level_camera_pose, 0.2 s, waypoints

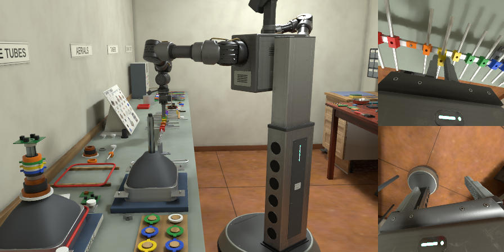R 498 204 2228, 0 100 0, 75 -1 66, 110. L -155 389 1967, 0 100 0, -3 0 100, 17. Base. Camera 516, 0 23 97, 100 2 0
R624551807500600500575499566110 L461597742500600500497500600017 B500500500

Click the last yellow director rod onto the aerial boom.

L461601742500600500498500600000
